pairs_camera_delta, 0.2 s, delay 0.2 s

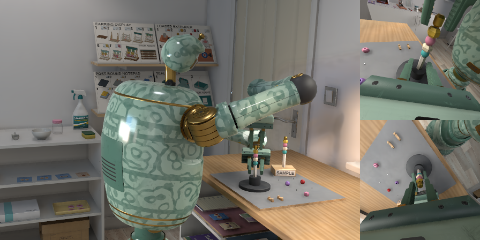R 286 98 1746, -4 98 19, -99 -6 12, 25. L 288 193 1773, -15 51 -85, -99 -6 13, 34. Base. Camera 590, 3 -98 -19

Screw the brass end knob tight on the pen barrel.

R: position x=+1 y=+0 z=-1 rotation rx=+1.8 ry=-49.4 rz=-9.7 | L: position x=-1 y=+3 z=-6 | base forward=+0 left=+0 turn_left=+0.0
